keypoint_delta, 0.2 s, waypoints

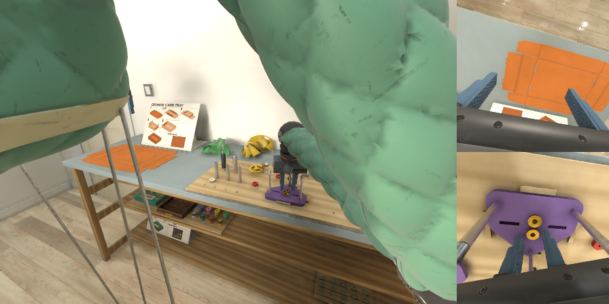R 195 412 699, 2 98 17, -99 0 12, 30. L -508 159 1027, 0 100 0, -91 0 42, 110. Base. Camera 458, -2 36 93, 100 5 0

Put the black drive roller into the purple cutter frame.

R518476496500500497500500497 L526496495500499500500500500 B500500500
